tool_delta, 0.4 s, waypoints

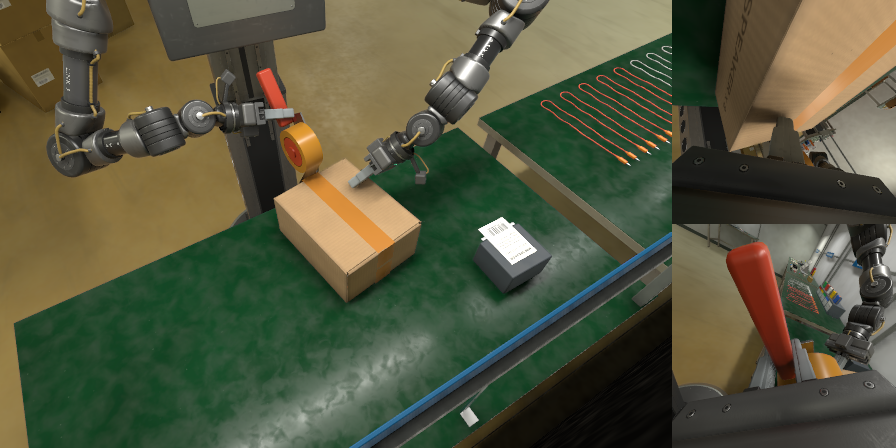R -128 621 806, 86 28 43, 50 -60 -62, 22. L 34 729 686, -72 69 -10, -43 -55 -72, 0. Base. Camera 875, -1 79 61, 100 2 0

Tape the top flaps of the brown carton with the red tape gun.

R515475495498500498478 L502499501501501500501 B500500500
